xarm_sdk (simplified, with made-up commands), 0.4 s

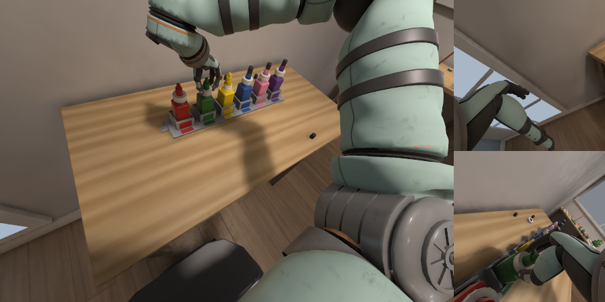R 563 -252 117, 0 0 -100, 25 -97 0, 27, tips 8 20 104, 19 60 105, 3 60 105. L 442 388 284, 0 0 -100, -95 -30 0, 81, tips 13 10 103, 18 -89 104, 3 -90 105. Base. Camera 217 -46 405, 38 -41 -83, -53 -83 17
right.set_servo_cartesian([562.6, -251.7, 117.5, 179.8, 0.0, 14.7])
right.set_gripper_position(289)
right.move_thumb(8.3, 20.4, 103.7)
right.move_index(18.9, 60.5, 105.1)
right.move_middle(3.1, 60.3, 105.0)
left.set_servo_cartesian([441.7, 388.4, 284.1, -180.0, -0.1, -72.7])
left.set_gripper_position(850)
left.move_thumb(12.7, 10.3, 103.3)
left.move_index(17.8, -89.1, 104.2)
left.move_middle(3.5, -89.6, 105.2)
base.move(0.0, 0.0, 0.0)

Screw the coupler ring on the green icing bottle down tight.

right.set_servo_cartesian([561.5, -251.4, 117.5, 179.8, -0.1, -1.2])
right.set_gripper_position(125)
right.move_thumb(17.9, 48.6, 92.6)
right.move_index(16.9, 41.9, 99.1)
right.move_middle(3.7, 49.7, 101.4)
left.set_servo_cartesian([441.5, 388.5, 284.2, -180.0, -0.1, -72.7])
base.move(0.0, -0.1, 0.0)
